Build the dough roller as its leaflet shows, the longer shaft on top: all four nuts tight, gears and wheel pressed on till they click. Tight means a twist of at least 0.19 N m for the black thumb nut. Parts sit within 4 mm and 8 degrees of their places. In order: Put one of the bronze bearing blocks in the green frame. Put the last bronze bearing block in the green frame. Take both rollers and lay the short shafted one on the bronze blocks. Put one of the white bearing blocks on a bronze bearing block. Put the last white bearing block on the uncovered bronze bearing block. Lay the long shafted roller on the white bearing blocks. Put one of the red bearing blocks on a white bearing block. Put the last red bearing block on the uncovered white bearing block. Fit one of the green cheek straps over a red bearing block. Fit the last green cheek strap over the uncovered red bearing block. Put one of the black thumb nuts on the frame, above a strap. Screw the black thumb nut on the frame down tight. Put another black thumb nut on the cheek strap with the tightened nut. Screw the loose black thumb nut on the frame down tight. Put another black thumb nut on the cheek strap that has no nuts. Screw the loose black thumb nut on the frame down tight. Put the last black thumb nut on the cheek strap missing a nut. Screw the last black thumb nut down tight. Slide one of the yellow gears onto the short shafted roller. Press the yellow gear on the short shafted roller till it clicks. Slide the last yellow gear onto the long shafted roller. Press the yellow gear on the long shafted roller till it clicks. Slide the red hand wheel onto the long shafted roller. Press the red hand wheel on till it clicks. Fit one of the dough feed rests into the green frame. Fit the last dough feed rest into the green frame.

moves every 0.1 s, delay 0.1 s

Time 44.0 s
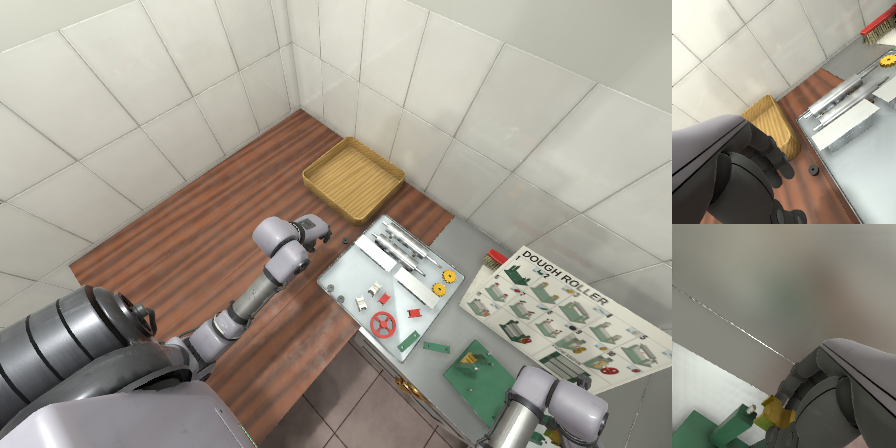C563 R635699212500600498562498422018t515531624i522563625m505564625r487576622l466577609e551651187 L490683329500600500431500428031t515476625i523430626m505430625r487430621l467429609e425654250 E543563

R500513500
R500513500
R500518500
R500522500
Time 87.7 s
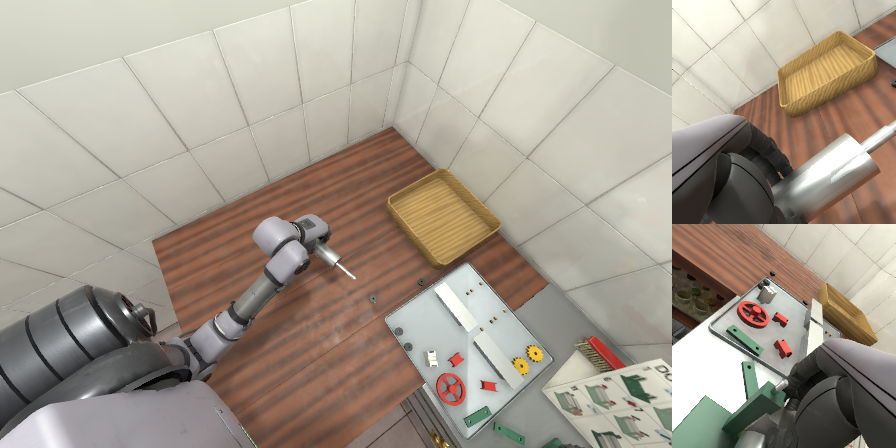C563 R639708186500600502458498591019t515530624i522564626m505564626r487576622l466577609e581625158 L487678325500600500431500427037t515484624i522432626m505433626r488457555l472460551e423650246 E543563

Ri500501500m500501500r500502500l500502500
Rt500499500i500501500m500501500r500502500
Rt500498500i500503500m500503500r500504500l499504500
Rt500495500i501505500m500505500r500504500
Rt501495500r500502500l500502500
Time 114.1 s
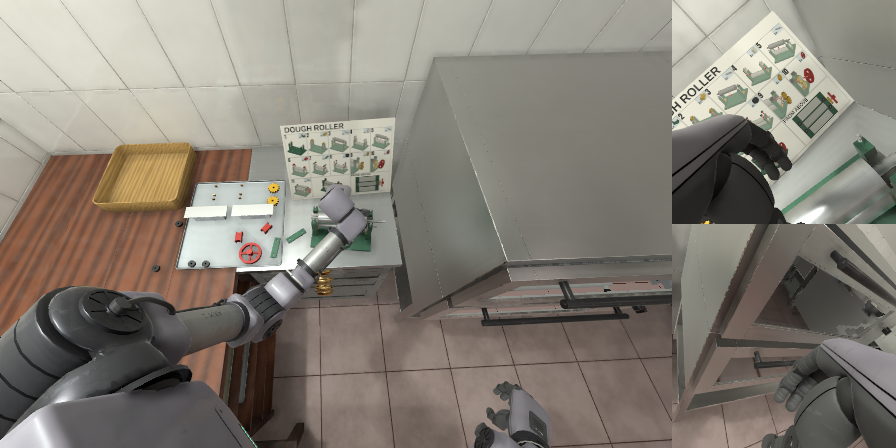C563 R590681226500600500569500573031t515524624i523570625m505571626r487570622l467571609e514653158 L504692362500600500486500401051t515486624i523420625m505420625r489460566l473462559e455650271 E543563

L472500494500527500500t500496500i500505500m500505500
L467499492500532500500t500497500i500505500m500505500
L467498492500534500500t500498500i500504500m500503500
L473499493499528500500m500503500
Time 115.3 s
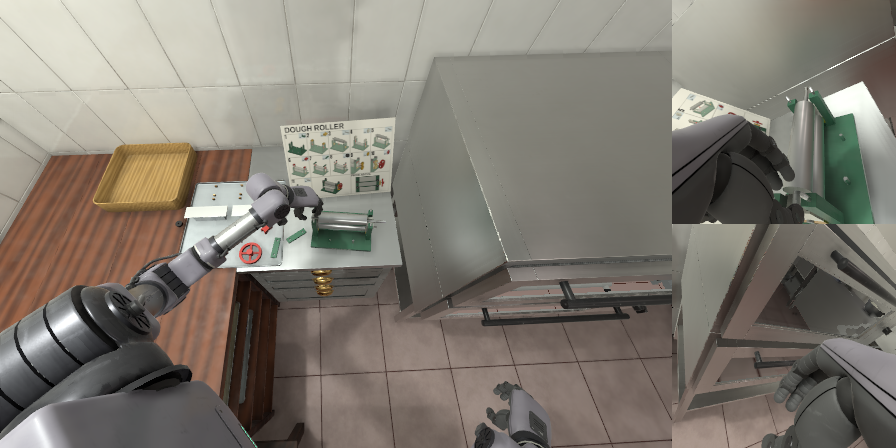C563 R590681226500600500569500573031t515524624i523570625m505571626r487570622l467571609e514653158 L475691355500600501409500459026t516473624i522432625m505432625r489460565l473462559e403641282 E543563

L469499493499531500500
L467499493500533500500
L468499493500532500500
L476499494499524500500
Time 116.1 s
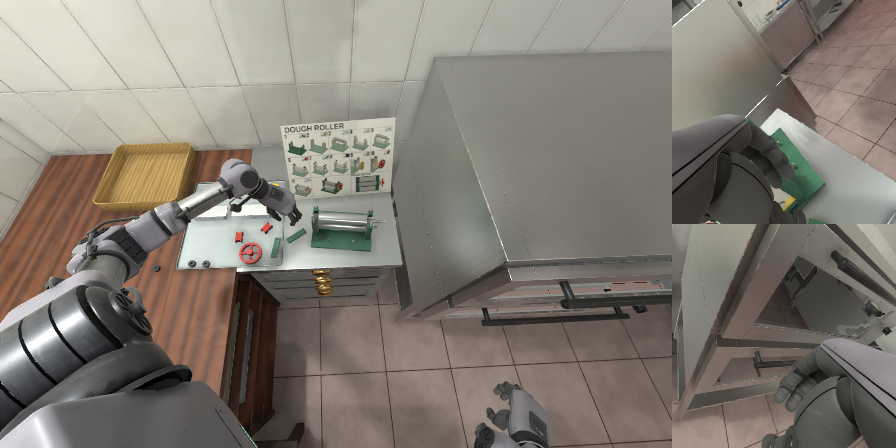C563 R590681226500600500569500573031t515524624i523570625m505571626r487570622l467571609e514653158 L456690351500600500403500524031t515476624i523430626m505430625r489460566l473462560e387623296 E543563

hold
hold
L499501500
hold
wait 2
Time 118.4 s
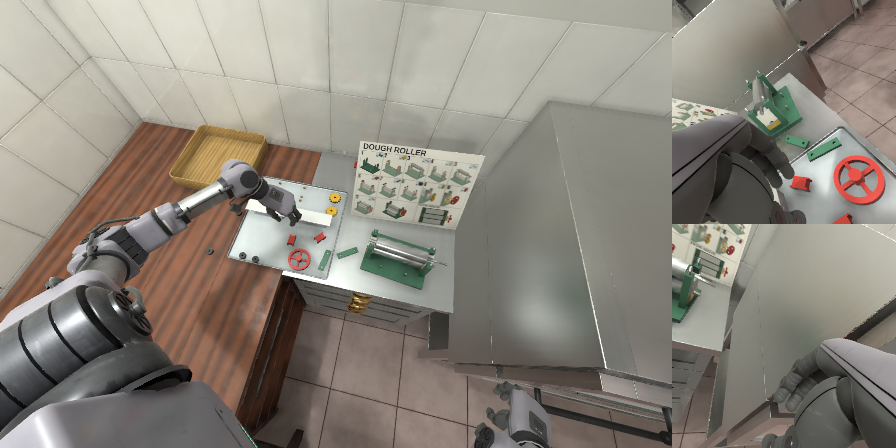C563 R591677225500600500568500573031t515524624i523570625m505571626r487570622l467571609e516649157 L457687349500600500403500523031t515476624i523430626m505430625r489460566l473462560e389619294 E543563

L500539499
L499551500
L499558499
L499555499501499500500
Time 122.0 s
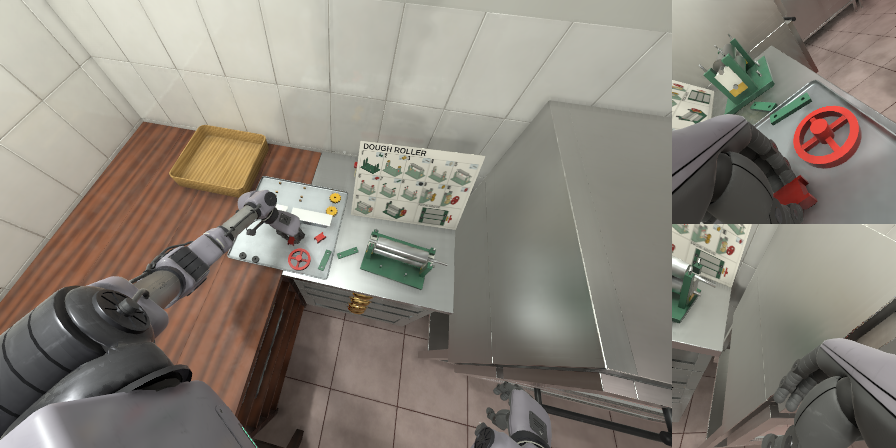C563 R591677225500600500568500573031t515524624i523570625m505571626r487570622l467571609e516649157 L457724349500600500402500522018t515470624i522438625m505438625r489460559l473462554e413637290 E543563

L525471496r500499499l500499498
L535465495500502500500
L541462494
L544461494500502499500
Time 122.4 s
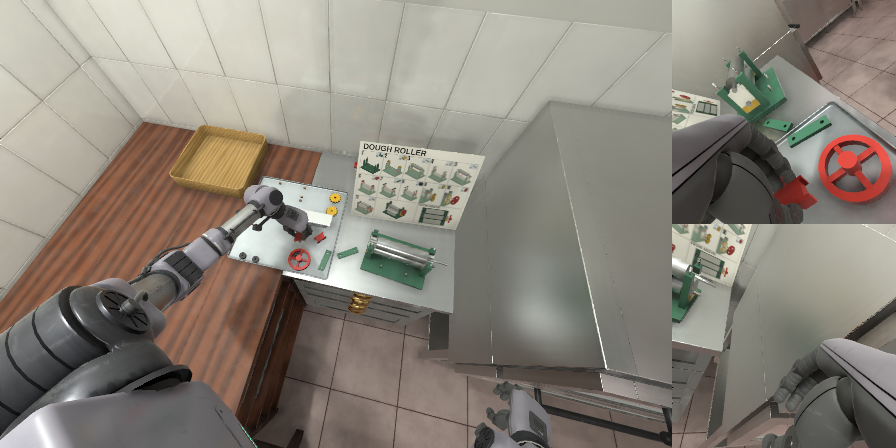C563 R591677225500600500568500573031t515524624i523570625m505571626r487570622l467571609e516649157 L467712347500600500403500524018t515470624i522438625m505438625r488458556l472461551e411637288 E543563

L544466494500502499500
L548470494499502500500
L551477493499503500500
L554482493500503500500
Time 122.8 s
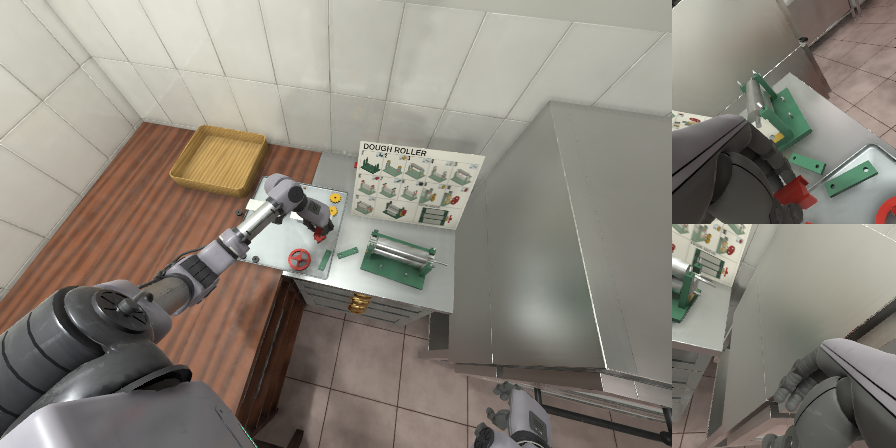C563 R591677225500600500568500573031t515524624i523570625m505571626r487570622l467571609e516649157 L487697345500600500404500526018t515470624i522438625m505438625r488458556l472461551e421641287 E543563

L556487492500503500500
L558489492500503500500
L555490493500502500500
L551491493500502500500
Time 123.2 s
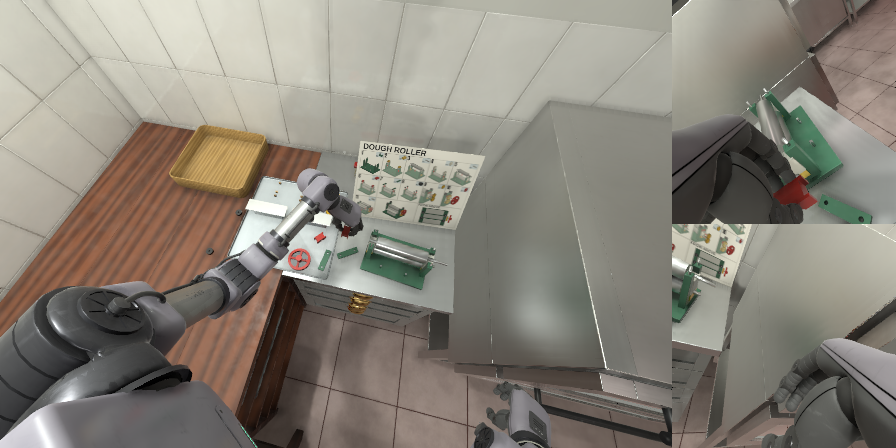C563 R591677225500600500568500573031t515524624i523570625m505571626r487570622l467571609e516649157 L511690341500600500405500531018t515470624i522438625m505438625r488458556l472461551e445643285 E543563

L543493494500502500500
L531495495
L518497497501501500500
hold
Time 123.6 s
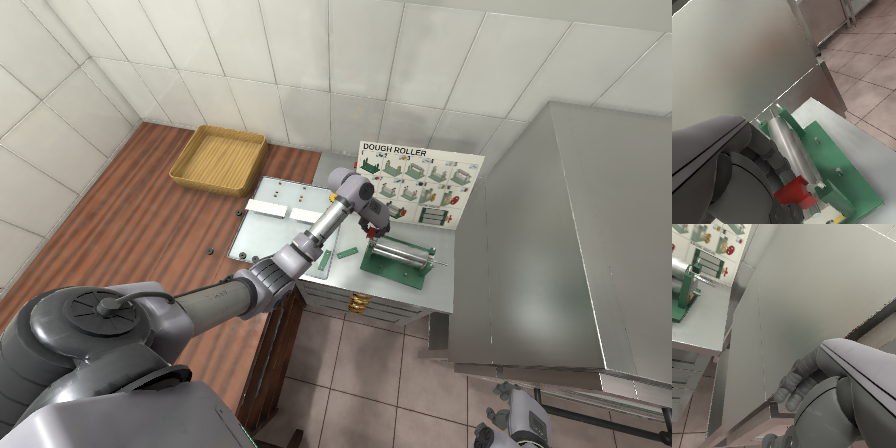C563 R591677225500600500568500573031t515524624i523570625m505571626r487570622l467571609e516649157 L529687339500600500406500533018t515470624i522438625m505438625r488458556l472461551e463640284 E543563

hold
hold
hold
L500504500
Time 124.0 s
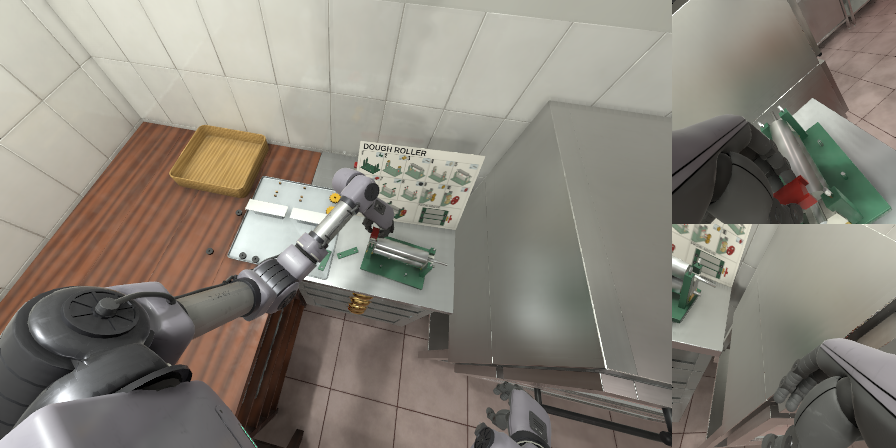C563 R591677225500600500568500573031t515524624i523570625m505571626r487570622l467571609e516649157 L531687339500600500406500534018t515470624i522438625m505438625r488458556l472461551e464639284 E543563

L500509500499500500500
L500515500498500500500
L500517500
L500516500499500499500
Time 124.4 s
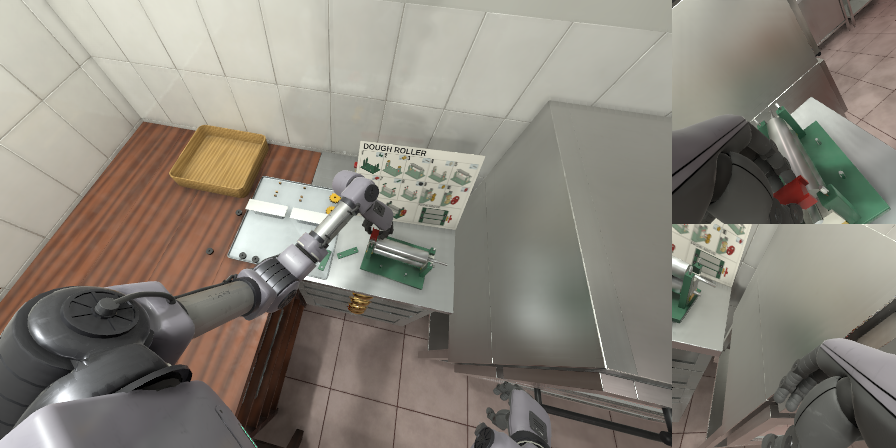C563 R591677225500600500568500573031t515524624i523570625m505571626r487570622l467571609e516649157 L531691339500600499406500534018t515470624i522438625m505438625r488458556l472461551e465639284 E543563

L500513500
L500509500
L500507500
L500504500
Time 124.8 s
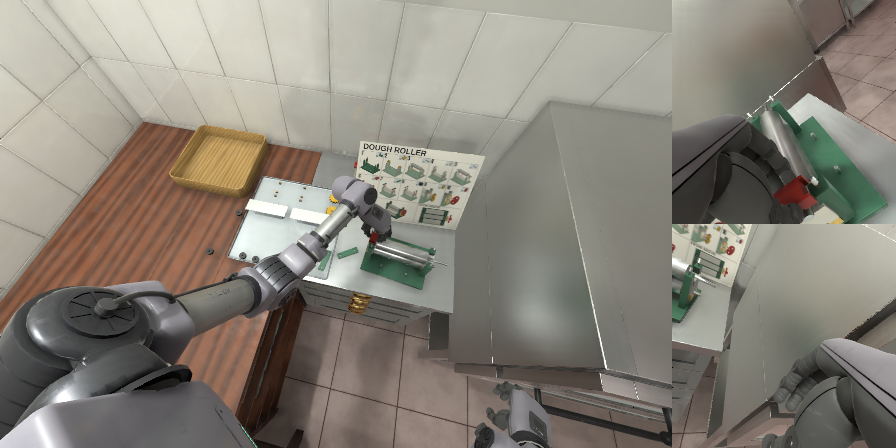C563 R591677225500600500568500573031t515524624i523570625m505571626r487570622l467571609e516649157 L531696339501600498406501534018t515470624i522438625m505438625r488458556l472461551e465639285 E543563

L500502500
L500502500
hold
hold
hold
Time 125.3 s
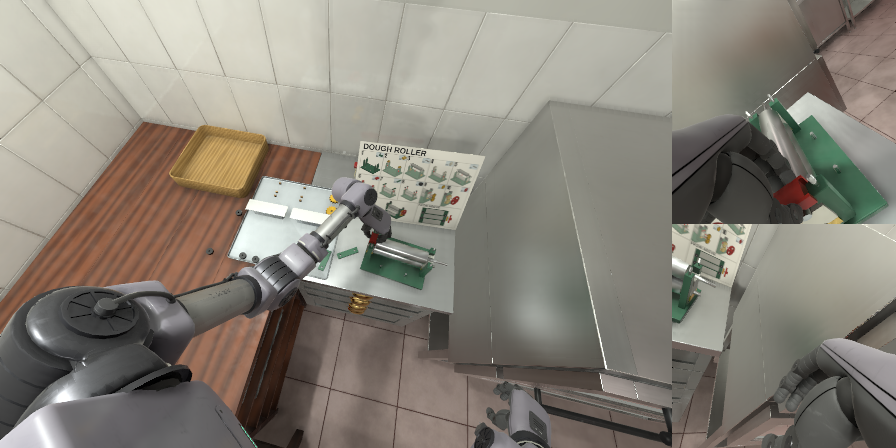C563 R591677225500600500568500573031t515524624i523570625m505571626r487570622l467571609e516649157 L531697339501600498406502534018t515470624i522438625m505438625r488458556l472461551e465638285 E543563

Lt502486496i499508498m500507498
Lt500499500i500501500m500501500
Lt500501500i500499500m500499500
hold
Lt500499499i500498500m500498500
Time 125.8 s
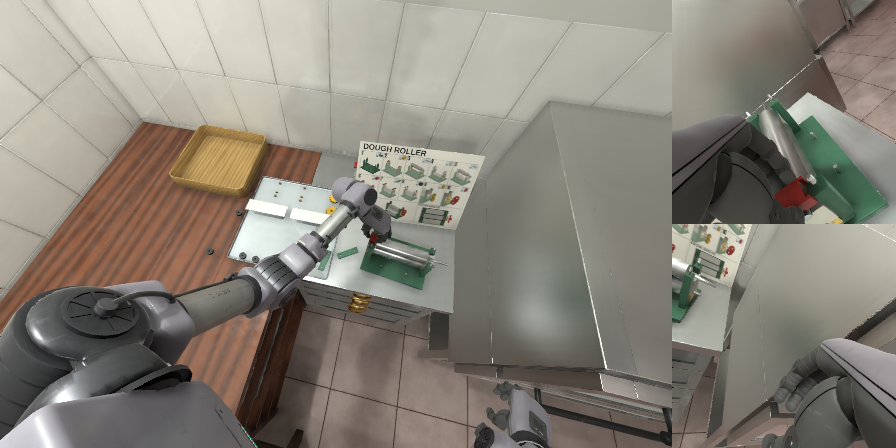C563 R591677225500600500568500573031t515524624i523570625m505571626r487570622l467571609e516649157 L531697339501600498406502534021t514473625i522438625m505437625r488458556l472461551e465638285 E543563

Lt500500499i500497500m500498500
Lt500503499i501493500m500494500
Lt500505500i501490500m500492500r500501505l500501504
Li501490501m500491501r500502506l501502505
Lt501501501i501492501m500493501r500502507l500502506
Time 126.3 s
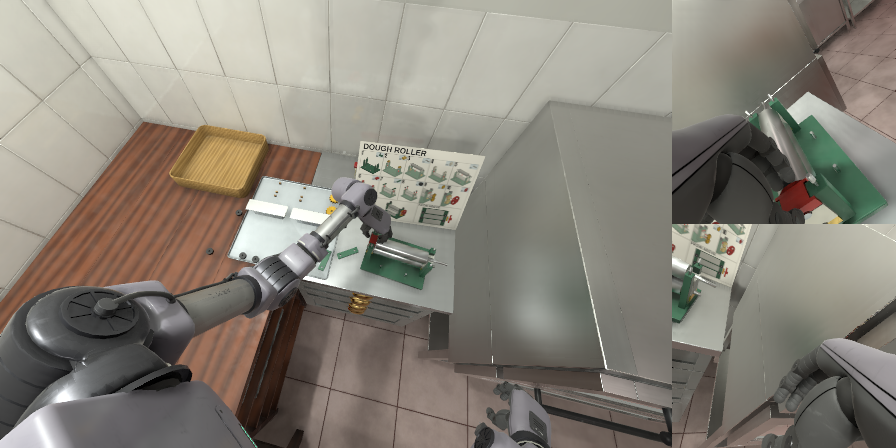C563 R591677225500600500568500573031t515524624i523570625m505571626r487570622l467571609e516649157 L531697339501600498406502534028t514476624i522433625m505433624r488458557l472461552e465638285 E543563

Lr500501505l500501505
Lr500500504
L500499499t500499500i500498500
L500493499i500499500m500499501
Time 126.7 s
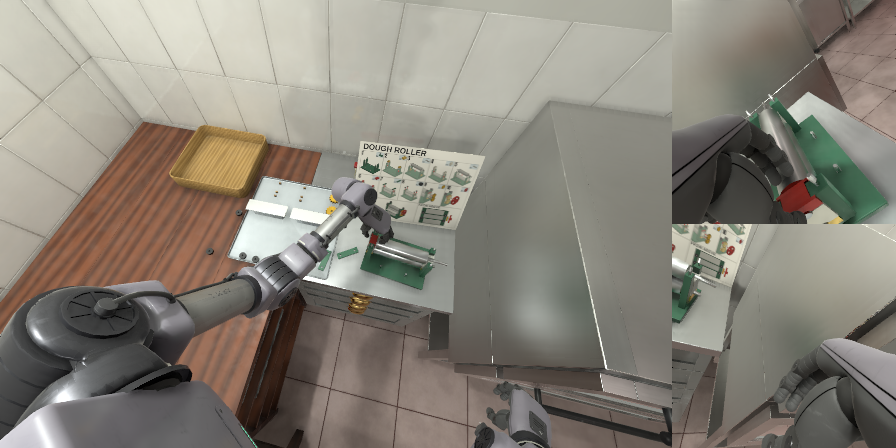C562 R591677225500600500568500573031t515524624i523570625m505571626r487570622l467571609e516649157 L531697339501600498406502534035t515477625i523427625m505427625r489460565l473463559e465638285 E543563

L495486500500501501500i500503500m500501501
L486480502500502500500i500504500m500503500
L472482504500503500500m500503499
L457488506500504500500i500502500m500503499
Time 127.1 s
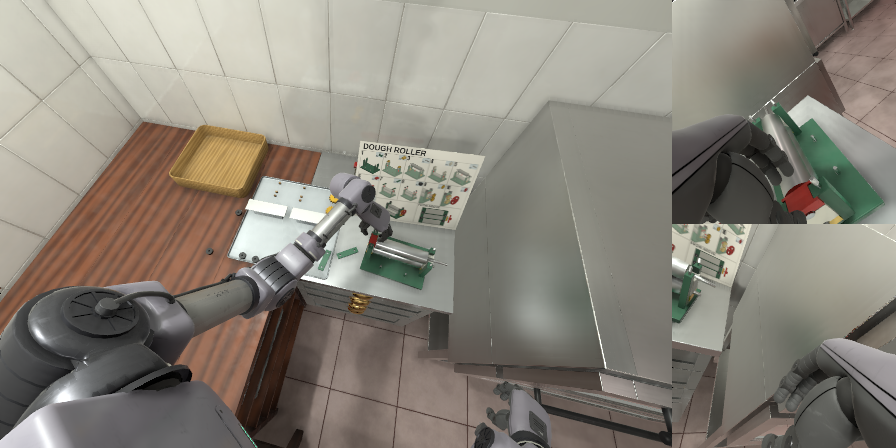C563 R591677225500600500568500573031t515524624i523570625m505571626r487570622l467571609e516649157 L528692339501600498406501535034t515477624i523428626m505427626r489460566l473463559e462639285 E543563

L446493507500506500500
L441497508500507500500m500501500
L441499508500506500500
L440499508500506500500
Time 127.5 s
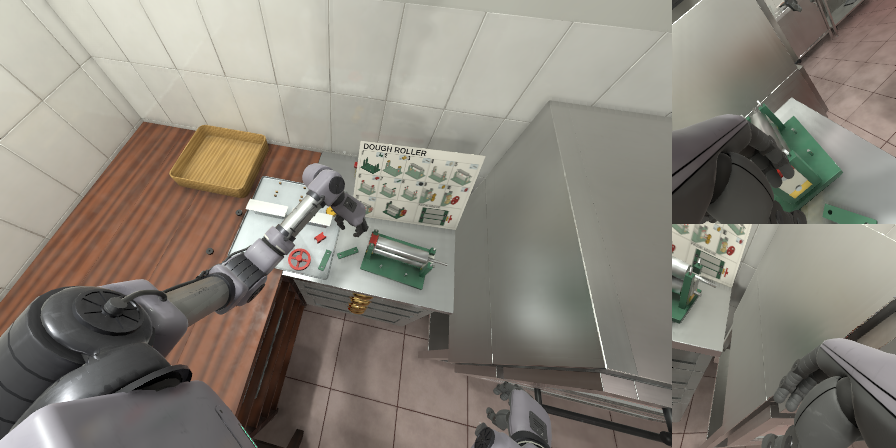C563 R591677225500600500568500573031t515524624i523570625m505571626r487570622l467571609e516649157 L507688342501600499410501543032t515477624i523430625m505430625r489460566l473463559e443641288 E543563

L438499509500507501500
L439499509500507501500
L439499508500506500500
L439499508500506500500
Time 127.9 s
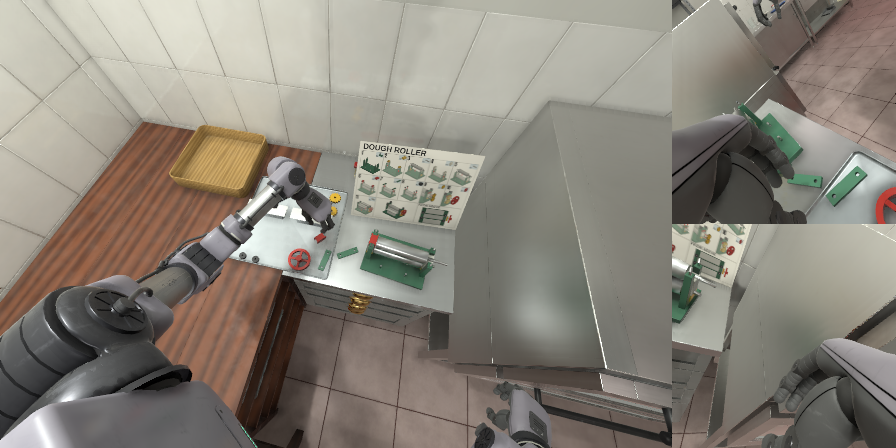C563 R591677225500600500568500573031t515524624i523570625m505571626r487570622l467571609e516649157 L481687345500600500414500551032t515476624i523430625m505430625r489460566l473463559e418636293 E543563

L440499508500507500500
L445499508500506500500
L453499507500505500500
L467500505500503500500
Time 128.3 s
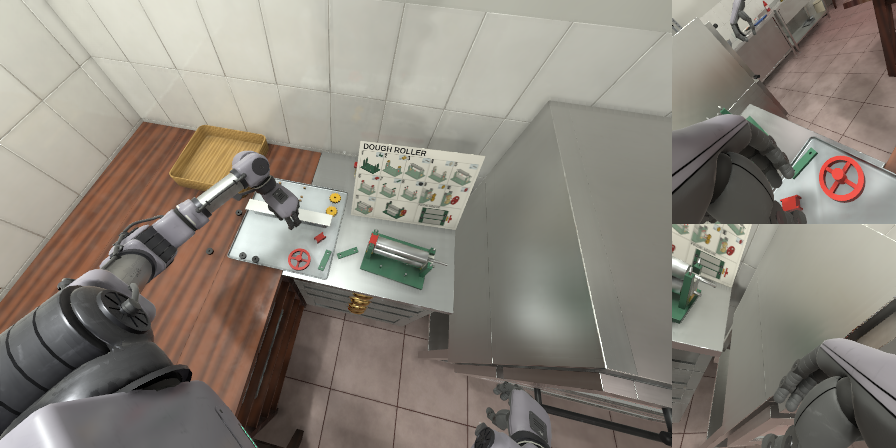C563 R591677225500600500568500573031t515524624i523570625m505571626r487570622l467571609e516649157 L455687349500600500419500559032t515476624i523430625m505430625r489460566l473463559e398623298 E543563

L481500503500502500500
hold
L499500500
hold
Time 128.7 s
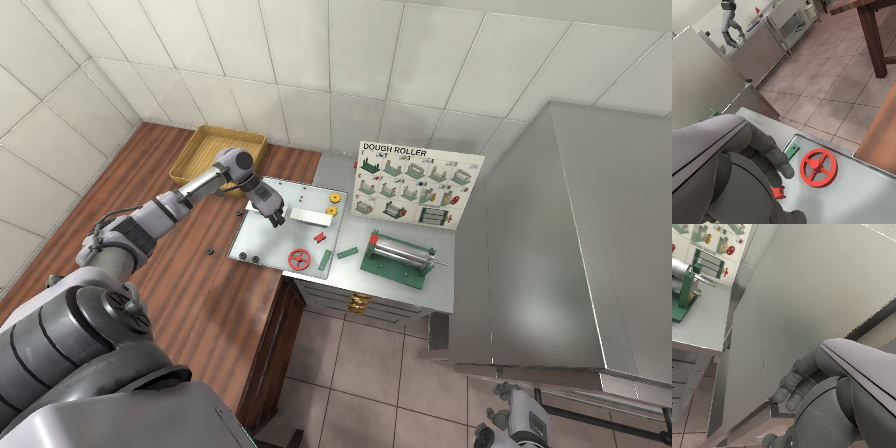C563 R591677225500600500568500573031t515524624i523570625m505571626r487570622l467571609e516649157 L445687350500600500422500562032t515476624i523430625m505430625r489460566l473463559e392618299 E543563

hold
hold
B500500499
B500500489
B500499472
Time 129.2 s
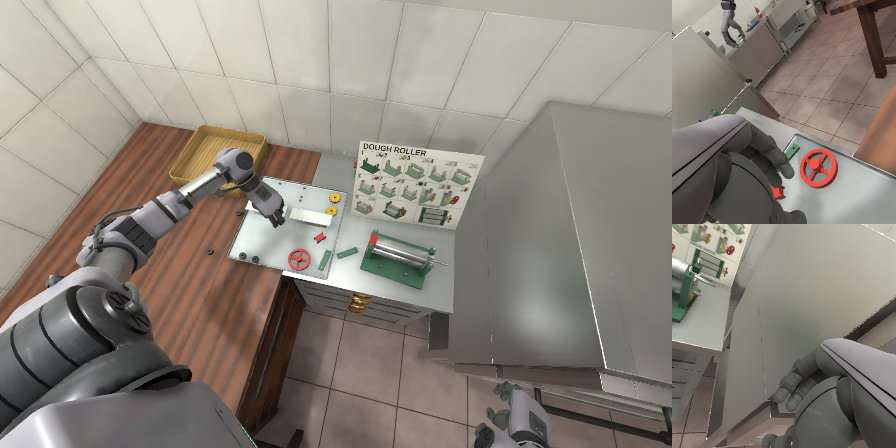C563 R591677225500600500569500573031t515524624i523570625m505571626r487570622l467571609e516649157 L446687350500600500422500562032t515476624i523430625m505430625r489460566l473463559e392618299 E543563

B500499455
B500499443
B500499440
B500499446
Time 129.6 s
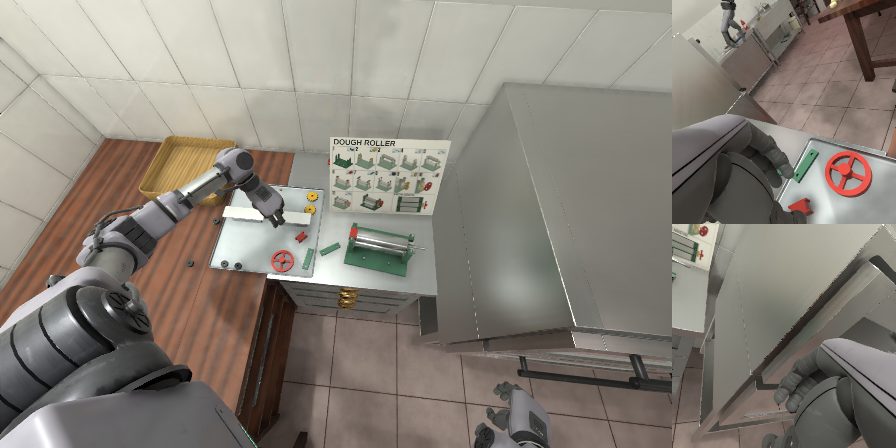C563 R593682226500600500570500571031t515524624i523570625m505571626r487570622l467571609e517654161 L450692355500600500423500564032t515476624i523430625m505430625r489460566l473463559e393623303 E543563

B500499457
B500500476
hold
hold
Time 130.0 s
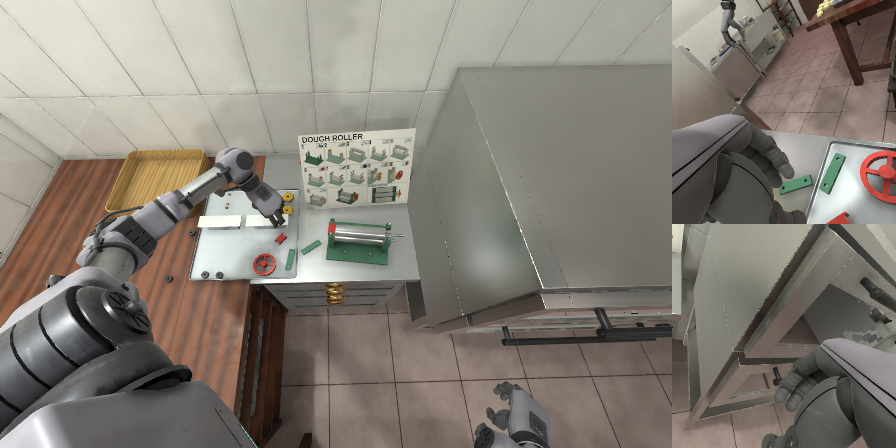C563 R593680223500600500569500572031t515524624i523570625m505571626r487570622l467571609e517653155 L449690350500600500422500563032t515476624i523430625m505430625r489460566l473463559e395621300 E543563

hold
hold
hold
L500510500
L501523500
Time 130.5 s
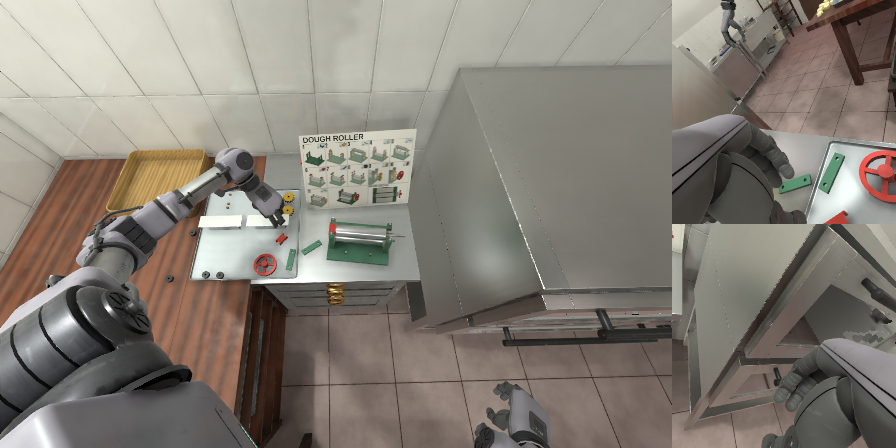C563 R594681224500600500569500573031t515524624i523570625m505571626r487570622l467571609e519654156 L449691349500600500422500562032t515476624i523430625m505430625r489460566l473463559e396622299 E543563

L502539500
L502551500
L502557500
L502557500
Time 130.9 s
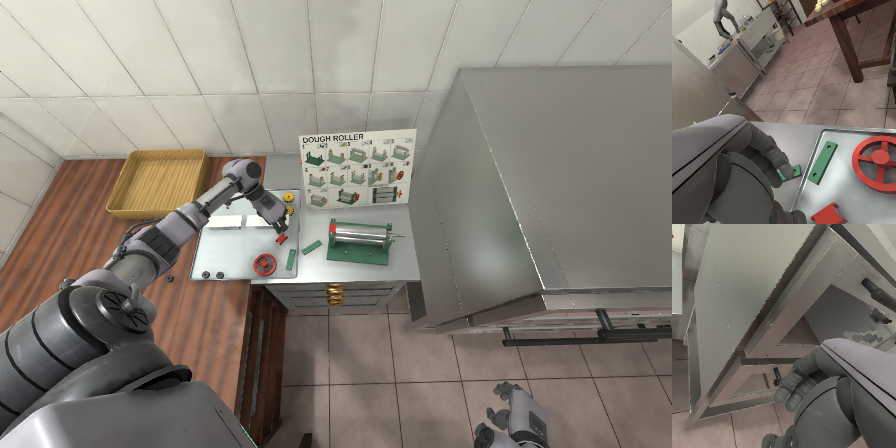C563 R594681224500600500569500573031t515524624i523570625m505571626r487570622l467571609e519654156 L449706350501600500422501562032t515476624i523430625m505430625r489460566l473463559e407631297 E543563

L502545500501501501500
L501533500
L500520500
L500511500
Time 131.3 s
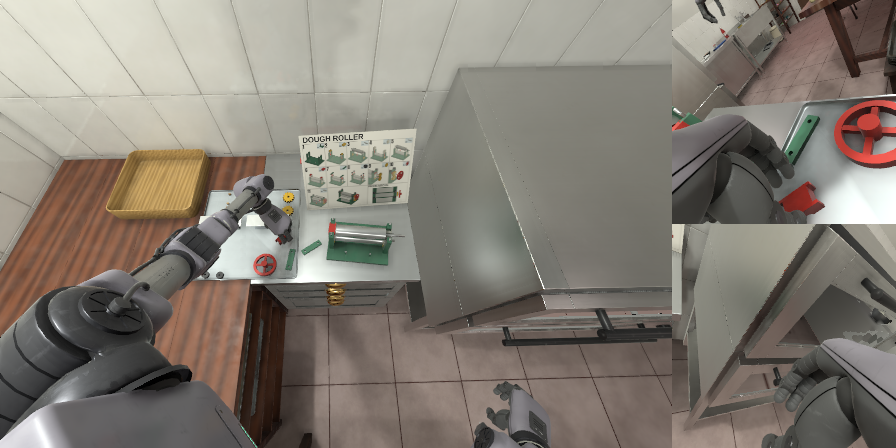C563 R594681224500600500569500573031t515524624i523570625m505571626r487570622l467571609e519654156 L450726349500600500422500563032t515476624i523430625m505430625r489460566l473463559e425636300 E543563

L500505500500500500500
hold
hold
hold
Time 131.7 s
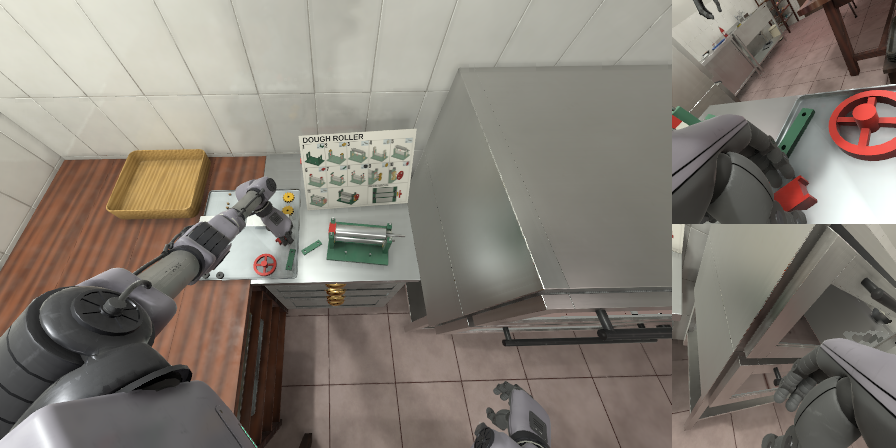C563 R594681224500600500569500573031t515524624i523570625m505571626r487570622l467571609e519654156 L450729349500600500422500563032t515476624i523430625m505430625r489460566l473463559e430635302 E543563

Lt500498500i500502500m500501500
Lt500495500i499506500m500505500
Lt500495500
Lt500495500i499506500m500505500
Lt500495500i499506500m500505500
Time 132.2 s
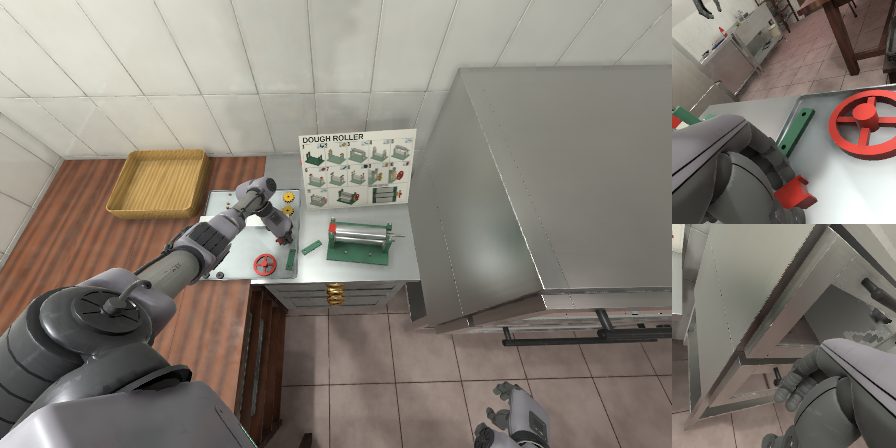C563 R594681224500600500569500573031t515524624i523570625m505571626r487570622l467571609e519654156 L450729349500600500422500563024t515473624i522434626m505434625r489460566l473463559e429636302 E543563

Lt500501500i500501500m500505500
Lt500495499i500504499m500502499
Lt502483495i499508497m500505497r500500498l500499498
Lt503472490i499513495m500509495r500500497l500500497
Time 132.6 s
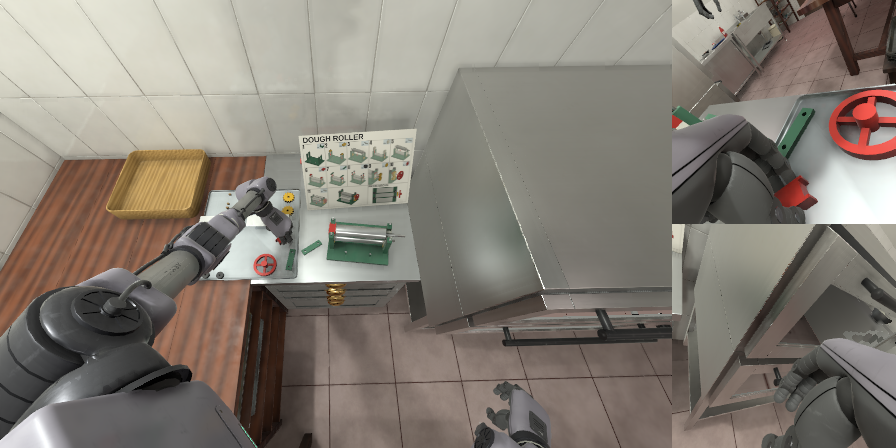C563 R594681224500600500569500573031t515524624i523570625m505571626r487570622l467571609e519654156 L450729349500600500422500563021t515473625i522437626m505437626r489460566l473463559e429636302 E543563

Lt503471489i499514495m500512495
Lt503471489i499515495m500513495r500500497l500500498
Lr500500497l500500498
Lt504472489l500500498
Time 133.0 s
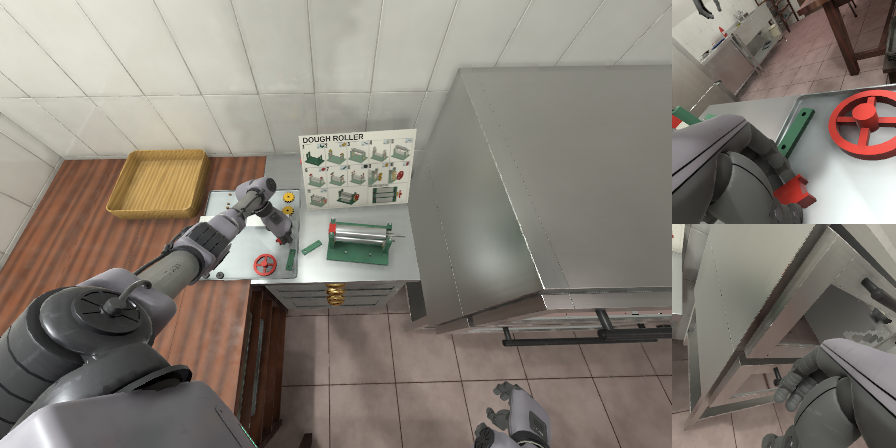C563 R594681224500600500569500573031t515524624i523570625m505571626r487570622l467571609e519654156 L450729349500600500422500563018t514470624i522437625m505437625r489460563l473463556e429636302 E543563

Lr500500497l500500498
L500499500
L501496500m500513494r500499497l500499498
L503491500
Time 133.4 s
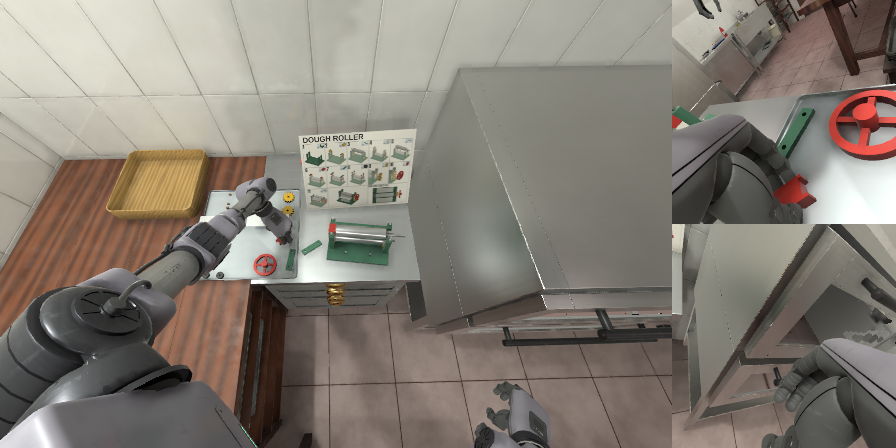C563 R594681224500600500569500573031t515524624i523570625m505571626r487570622l467571609e519654156 L450729349500600500422500563018t514470624i522437626m505437625r489460559l473462554e429636302 E543563

L511482499500498500500
L520474499500496500500i499516494r500499498l500499499
L531468497500495500500
L540463498500494500500
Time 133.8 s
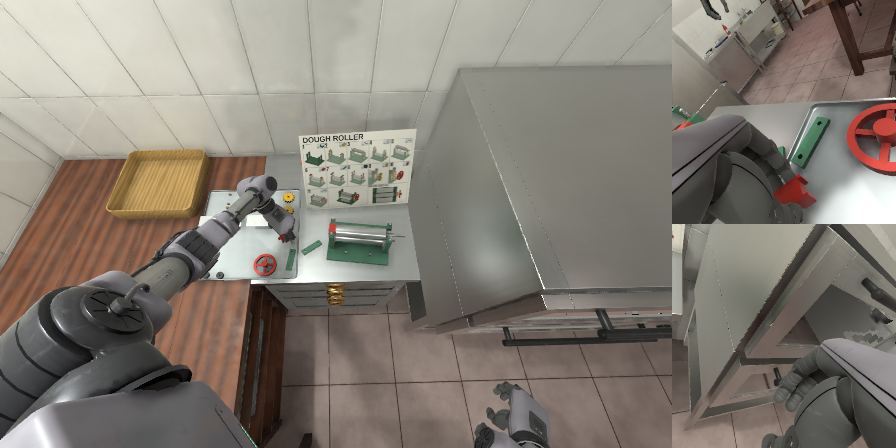C563 R594681224500600500569500573031t515524624i523570625m505571626r487570622l467571609e519654156 L455722349500600500420500560018t514470624i522437626m505437625r488459557l473461552e422637297 E543563

L544462498499493499500r500499500l500499499
L545461498499492499500
L545461497500492500500
L546464497500492500500
